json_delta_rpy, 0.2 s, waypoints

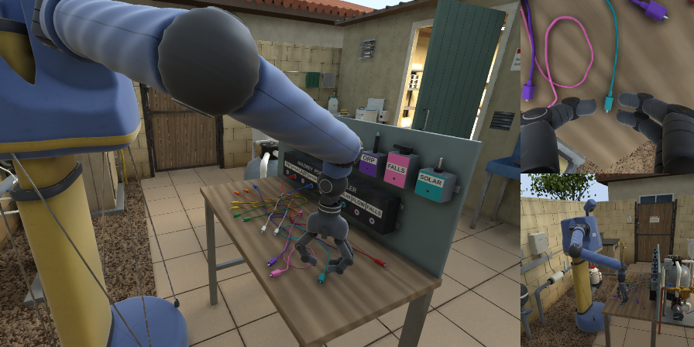R 669 -535 42, 0 0 -100, 76 -65 0, 30, tips 0 -27 159, 15 25 160, -15 25 160. Base. Camera 278 -1074 550, 31 89 -33, 94 -33 2

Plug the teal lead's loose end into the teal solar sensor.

{"arm": {"position": {"x": 0.2, "y": 0.3, "z": -3.5}, "rotation": {"roll": -0.2, "pitch": -0.2, "yaw": -1.4}, "thumb": {"thumb_x": 0.0, "thumb_y": 0.7, "thumb_z": -0.3}, "index": {"index_x": 0.0, "index_y": -0.1, "index_z": 0.5}, "middle": {"middle_x": 0.0, "middle_y": 0.6, "middle_z": 0.7}}}
